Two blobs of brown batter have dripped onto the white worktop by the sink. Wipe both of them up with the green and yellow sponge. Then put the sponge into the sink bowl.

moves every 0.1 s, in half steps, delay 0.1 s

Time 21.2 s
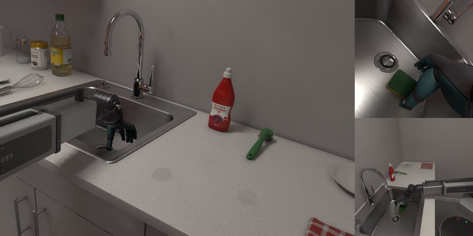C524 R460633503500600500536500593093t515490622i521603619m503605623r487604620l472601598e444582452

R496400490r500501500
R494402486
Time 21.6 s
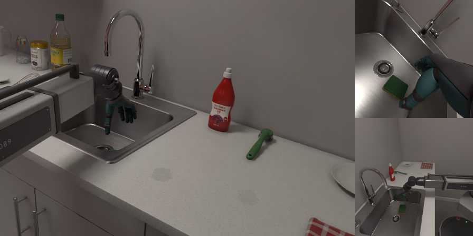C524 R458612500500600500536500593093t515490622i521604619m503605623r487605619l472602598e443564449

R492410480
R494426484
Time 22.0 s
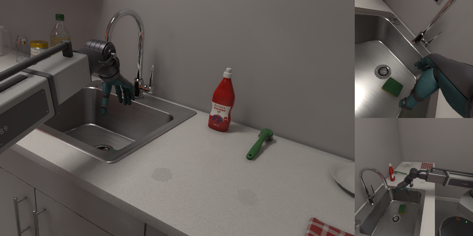C524 R456596497500600500536500593093t515490622i521604619m503605623r487605619l472602598e441551446

R500488498
hold
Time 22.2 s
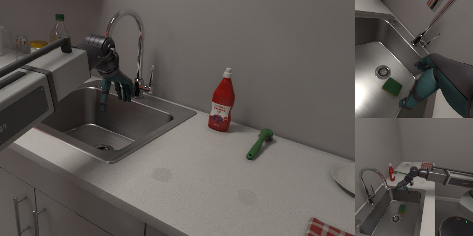C524 R456595497500600500536500593093t515490622i521604619m503605623r487605619l472602598e441550446

hold
hold
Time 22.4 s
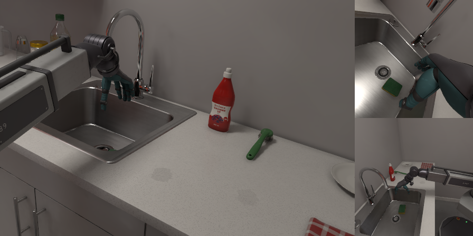C524 R456595497500600500536500593093t515490622i521604619m503605623r487605619l472602598e441550446

hold
hold
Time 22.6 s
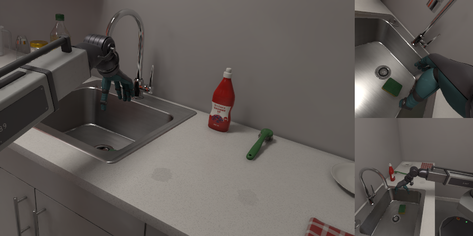C524 R456595497500600500536500593093t515490622i521604619m503605623r487605619l472602598e441550446

hold
hold
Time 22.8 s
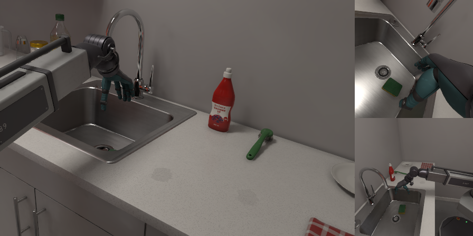C524 R456595497500600500536500593093t515490622i521604619m503605623r487605619l472602598e441550446

hold
hold
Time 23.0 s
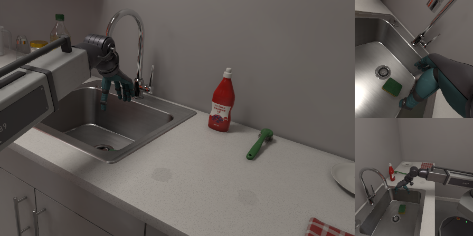C524 R456595497500600500536500593093t515490622i521604619m503605623r487605619l472602598e441550446

hold
hold
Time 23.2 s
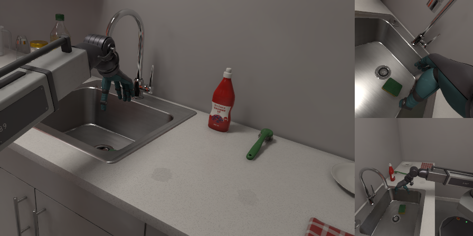C524 R456595497500600500536500593093t515490622i521604619m503605623r487605619l472602598e441550446

hold
hold
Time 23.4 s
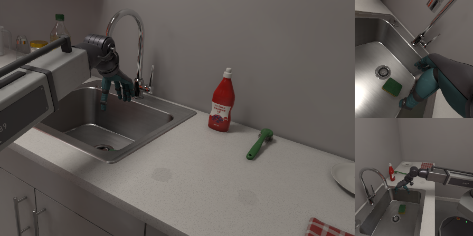C524 R456595497500600500536500593093t515490622i521604619m503605623r487605620l472602598e441550446

hold
hold
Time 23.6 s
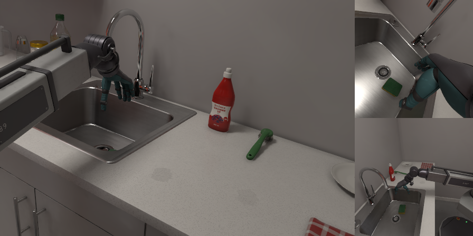C524 R456595497500600500536500593093t515490622i521604619m503605623r487605619l472602598e441550446

done
